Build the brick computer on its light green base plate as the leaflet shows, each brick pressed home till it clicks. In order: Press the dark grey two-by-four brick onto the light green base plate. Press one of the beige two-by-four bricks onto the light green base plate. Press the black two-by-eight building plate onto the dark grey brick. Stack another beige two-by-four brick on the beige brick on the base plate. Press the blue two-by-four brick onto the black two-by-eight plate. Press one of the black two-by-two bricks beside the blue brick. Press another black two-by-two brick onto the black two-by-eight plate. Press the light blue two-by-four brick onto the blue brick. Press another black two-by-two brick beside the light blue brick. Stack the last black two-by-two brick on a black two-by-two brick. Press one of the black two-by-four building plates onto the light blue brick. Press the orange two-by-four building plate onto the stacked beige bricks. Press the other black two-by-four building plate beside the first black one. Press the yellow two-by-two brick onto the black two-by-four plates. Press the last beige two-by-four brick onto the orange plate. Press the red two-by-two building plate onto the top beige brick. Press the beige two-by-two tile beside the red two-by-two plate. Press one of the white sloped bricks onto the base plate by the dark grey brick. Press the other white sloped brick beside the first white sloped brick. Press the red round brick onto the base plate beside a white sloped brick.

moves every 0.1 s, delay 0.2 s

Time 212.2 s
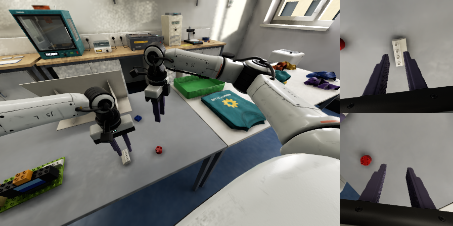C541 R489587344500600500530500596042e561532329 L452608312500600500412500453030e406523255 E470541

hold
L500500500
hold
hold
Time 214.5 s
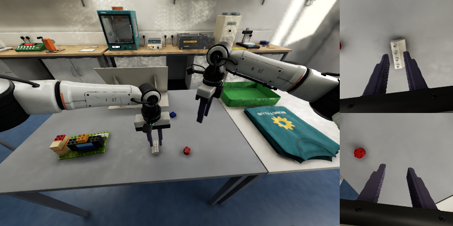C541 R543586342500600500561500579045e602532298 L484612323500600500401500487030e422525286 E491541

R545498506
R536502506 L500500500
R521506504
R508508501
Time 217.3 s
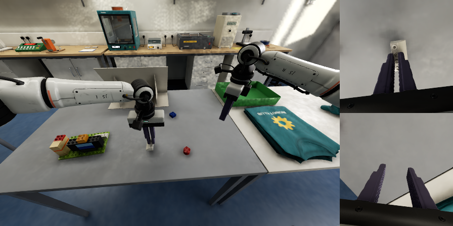C541 R564587346500600500561500579045e612533290 L474605325500600501400500504009e413522283 E491541

L442482507500528500500
L442482507500529501500
L442482507500530501500
L442482507500530501500
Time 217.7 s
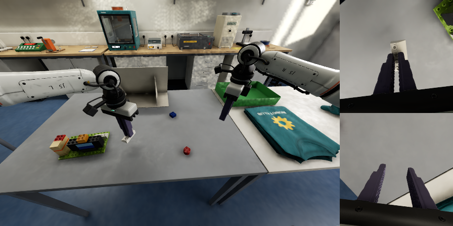C541 R564587346500600500561500579045e612533290 L451597328501600500409500541009e400520276 E491541

L441482507500529501500e480495481
L442483506500529501500
L442483507500529501500
L443486507500528501500
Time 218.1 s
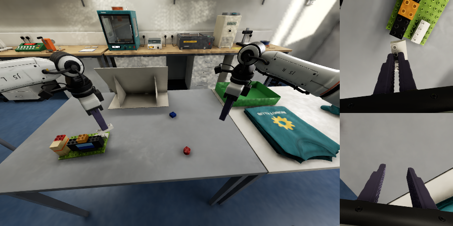C541 R564587346500600500561500579045e612533290 L422588331500600500440500580009e387519264 E491541

L448499506500526501500
L457514505500522501500
L472527504500515501500
L485534502500508501500
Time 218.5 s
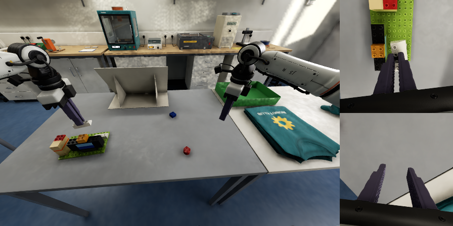C541 R564587346500600500561500579045e612533290 L399588333500600500475500597009e382521260 E491541

L495535501
L499532500
L500523500
L500514500
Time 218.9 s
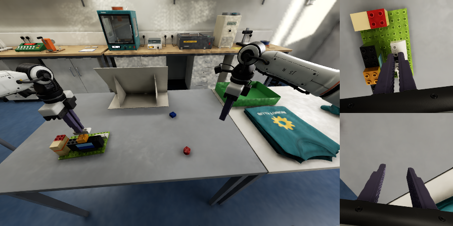C541 R564587346500600500561500579045e612533290 L395601334499600500482500598009e382526260 E491541

L501506500
L501502500
L500500500
hold
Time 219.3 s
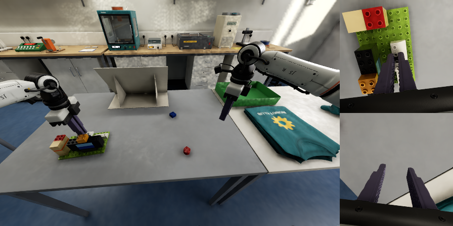C541 R564587346500600500561500579045e612533290 L395606334499600500482500598009e382529260 E491541

L500500500
L499503500
L499506500
L500511500e501500501
L501513500
L500510500
L500508500
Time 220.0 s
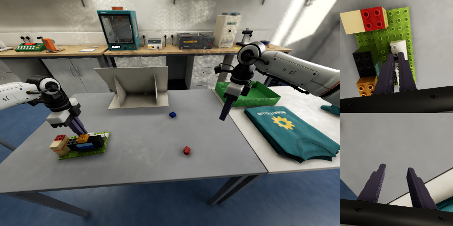C541 R564587346500600500561500579045e612533290 L395610334499600500482500598009e382530261 E491541

L500510500
L500514500
L500519499
L500521499
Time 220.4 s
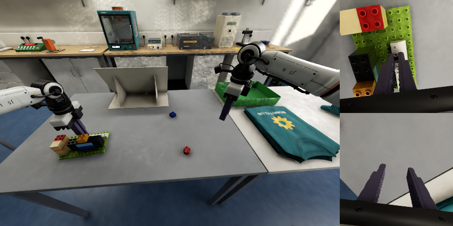C541 R564587346500600500561500579045e612533290 L395612334499600500482499598009e382531261 E491541

L500520499
L500520499499500499500
hold
hold
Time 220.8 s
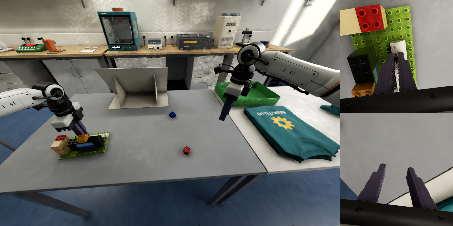C541 R564587346500600500561500579045e612533290 L395613335499600501482499598009e382532262 E491541

L500510499
L500502500
L500500500
hold
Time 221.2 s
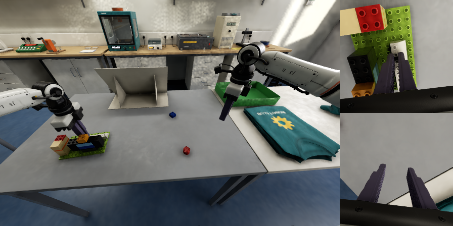C541 R564587346500600500561500579045e612533290 L395613334500600501481499598009e382532261 E491541

hold
hold
L500499500500500500533
R500501500
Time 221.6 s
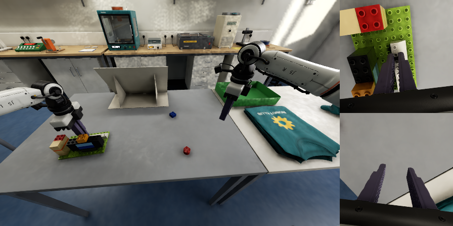C541 R564587346500600500561500579045e612533290 L395613334500600500482500598009e382532261 E491541

hold
hold
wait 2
L500499500
L500493500
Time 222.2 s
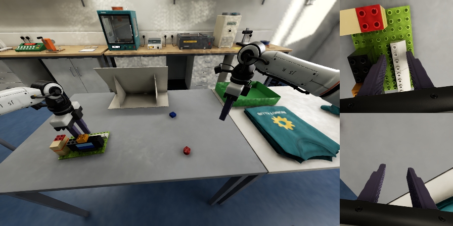C541 R564587346500600500561500579045e612533290 L395613334500600500482500598042e382531261 E491541

L501483500
L501467499
L502453500
L512452499500498500500
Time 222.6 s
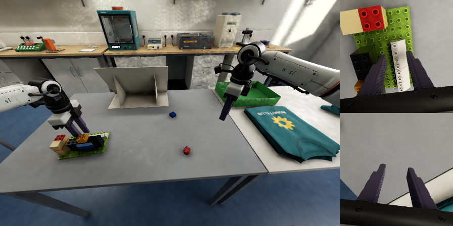C541 R564587346500600500561500579045e612533290 L395607334500600500482500598042e381528260 E491541

L525460497499496500500
L541480495499494500500
L553500493500492500500e509492509
L557508492500491500500
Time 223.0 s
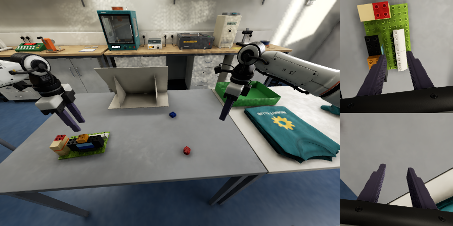C541 R564587346500600500561500579045e612533290 L401589333500600500478500598042e382522260 E491541

L558508492500491500500
L559508493500492499500
L559509493499492499500
L558509492499491499500
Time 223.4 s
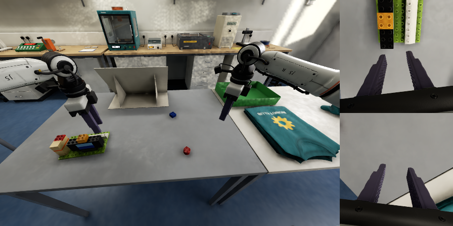C541 R564587346500600500561500579045e612533290 L429591330499600501465499593042e389520267 E491541

L558508492500491499500
L558507493500491500500e532497521
L558508493500491500500e535496520
L559508493500491499500
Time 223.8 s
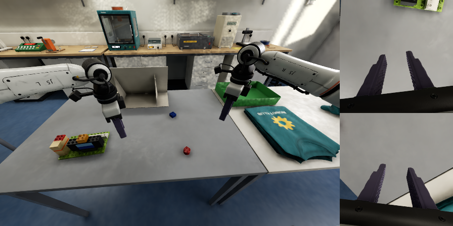C541 R564587346500600500561500579045e612533290 L455595326499600500452500588042e402520277 E491541

L558508492500491499500
L558508493501491499500
L558508493501492500500
L558508493500492500500
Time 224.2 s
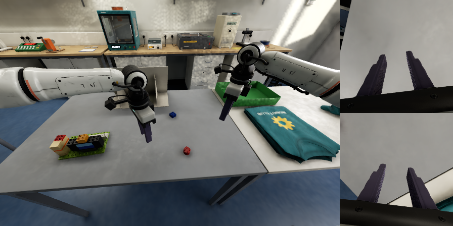C541 R564587346500600500561500579045e612533290 L478598323499600499442500581042e416520283 E491541

L558508493500491499500
L556510493501491499500
L551514493501493499500
L535521495501495499500
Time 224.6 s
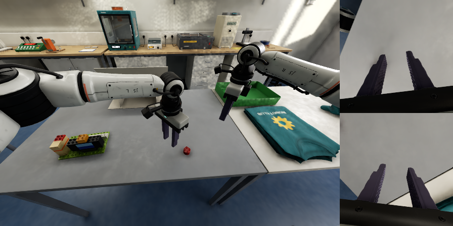C541 R564587346500600500561500579045e612533290 L507602320499600499430500571042e443524289 E491541

L518527498
L506523500500499500500
L501514501
L500506500
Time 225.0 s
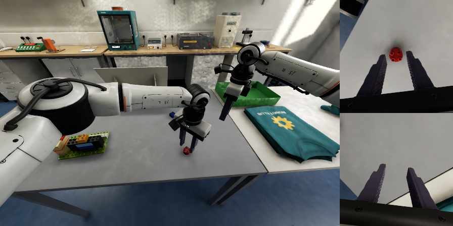C541 R564587346500600500561500579045e612533290 L520612318499600500425500567042e454530288 E491541

hold
hold
hold
L500500501500500500460
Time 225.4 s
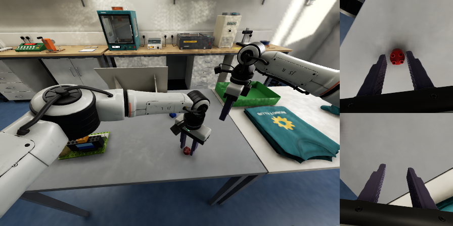C541 R564587346500600500561500579045e612533290 L520615318499600500425500566042e454531288 E491541

L500500501500500499460
L500500500500500499460
L499500500500500500470
hold
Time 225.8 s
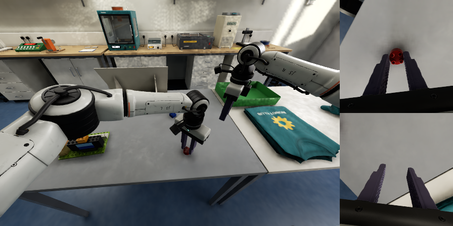C541 R564587346500600500561500579045e612533290 L520614318500600500425500566025e453531288 E491541

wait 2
L500499500
L499492500
L494483501500499500500
L479475503500496500500
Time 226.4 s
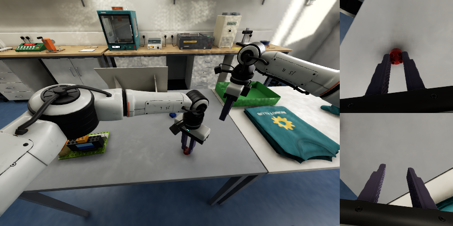C541 R564587346500600500561500579045e612533290 L520614318500600500425500566025e453531288 E491541

L463471506500493500500
L450477507500491500500
L442486507499490500500
L440490508499489500500
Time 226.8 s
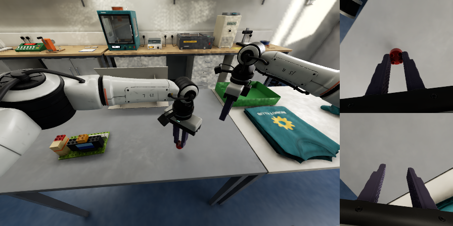C541 R564587346500600500561500579045e612533290 L508603320500600501420500561025e443524289 E491541

L439491508499489501500e454489488
L439492508499489501500
L440492507499489501500
L440491508499489501500
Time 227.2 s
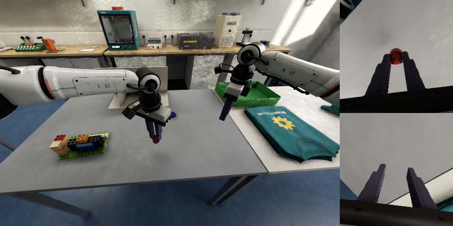C541 R564587346500600500561500579045e612533290 L478598324501600500410500544025e415518283 E491541

L440491508500489501500
L440492508500489501500
L440492508500489500500
L440491508500489500500
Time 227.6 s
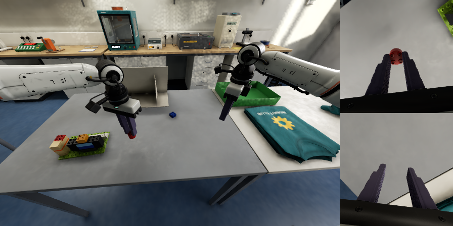C541 R564587346500600500561500579045e612533290 L451594327500600500404500528025e399517274 E491541

L439491508500489501500
L440491508500489501500e482497482
L440491508500489501500
L440491509500489501500
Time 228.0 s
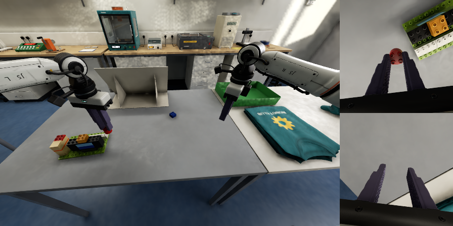C541 R564587346500600500561500579045e612533290 L424590331500600500401500511025e388517265 E491541

L440492508500489501500
L441493508500489501500
L443497508500489501500
L450509507500491501500
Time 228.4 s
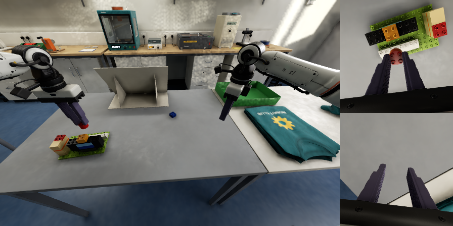C541 R564587346500600500561500579045e612533290 L397586334500600500400500494025e384518261 E491541

L460522506500493501500
L474531504501495501500
L487535503
L496535501
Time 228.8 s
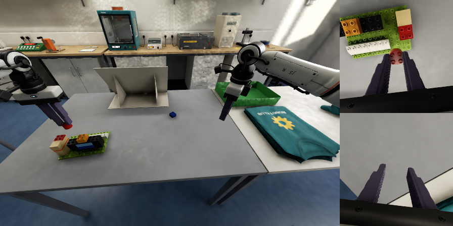C541 R564587346500600500561500579045e612533290 L379594336500600499402500483025e384524262 E491541

L500532501500500500500
L500523500
L500514500
L500506500
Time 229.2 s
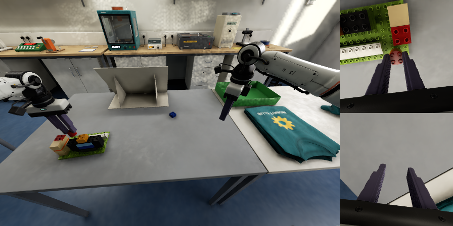C541 R564587346500600500561500579045e612533290 L378607337500600499402500482025e383529263 E491541

hold
hold
L500504500
L500507500
L500507500
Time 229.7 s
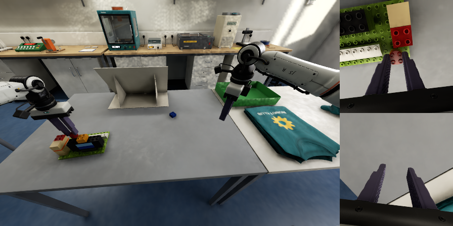C541 R564587346500600500561500579045e612533290 L378609337500600500402500482025e384530263 E491541

L500506500
L500507500e501500500
L500509500e502499502
L500512500e501504501
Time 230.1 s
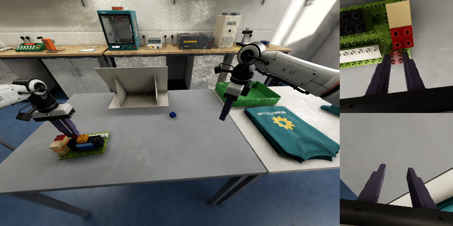C541 R564587346500600500561500579045e612533290 L378612337500600500402500482025e384532263 E491541

L500512500500500500500e500506501
L500512500
hold
hold
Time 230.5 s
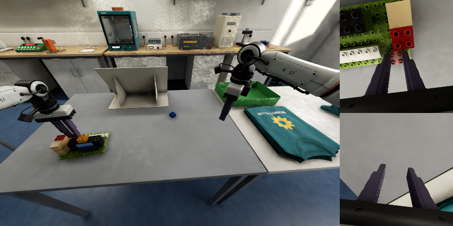C541 R564587346500600500561500579045e612533290 L378613337500600500402500482025e384532264 E491541

hold
L500506500
L500501500
L500500500
hold
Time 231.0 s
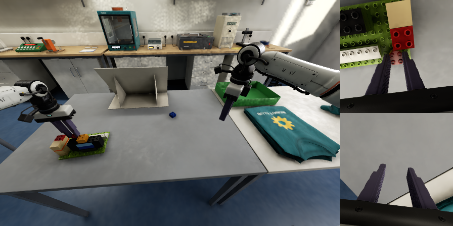C541 R564587346500600500561500579045e612533290 L378613337500600500402500482025e384531263 E491541

hold
hold
L500500500500500500512
hold
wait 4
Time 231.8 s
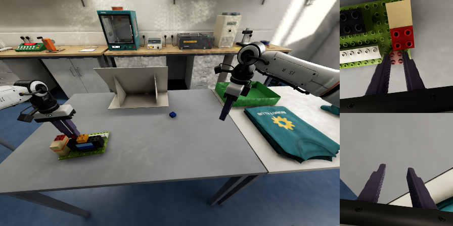C541 R564587346500600500561500579045e612533290 L378613337500600500402500482025e384531263 E491541

L500498500
L500492500
L500482500
L497467498
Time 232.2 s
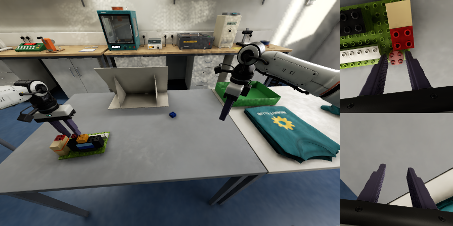C541 R564587346500600500561500579045e612533290 L378612337500600500402500482037e384531263 E491541

L491454497
L483448494
L476449491
L470455488
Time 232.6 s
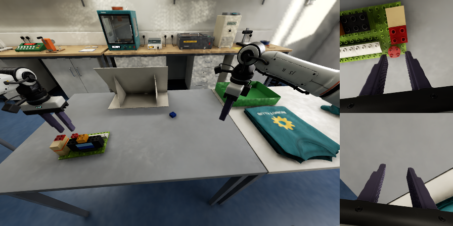C541 R564587346500600500561500579045e612533290 L376599336500600501402500482037e383526261 E491541

L468463488
L475474490
L485484494
L493493497
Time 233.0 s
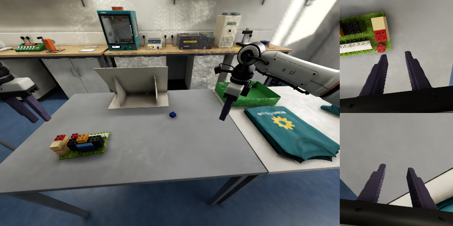C541 R564587346500600500561500579045e612533290 L364579332500600501402500482037e382518259 E491541

hold
L499500500
hold
hold
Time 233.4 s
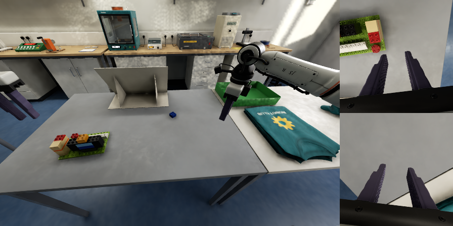C541 R564587346500600500561500579045e612533290 L360574330500600500402500482037e382517258 E491541

L500501500
hold
hold
hold
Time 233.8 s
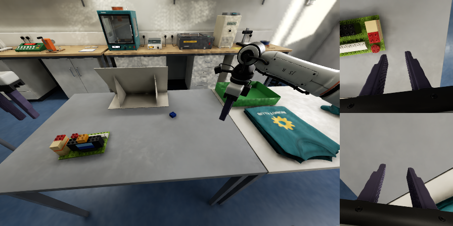C541 R564587346500600500561500579045e612533290 L360574330500600500402500482037e382517259 E491541

hold
hold
hold
hold
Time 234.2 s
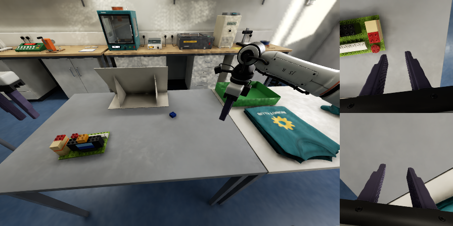C541 R564587346500600500561500579045e612533290 L360574330500600500402500482037e382517259 E491541

hold
hold
hold
hold
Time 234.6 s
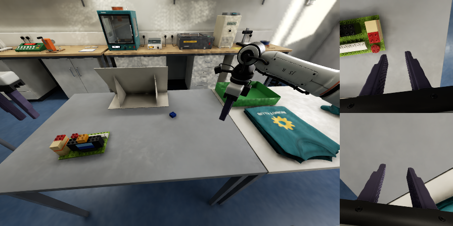C541 R564587346500600500561500579045e612533290 L360574330500600500402500482037e382517259 E491541

done
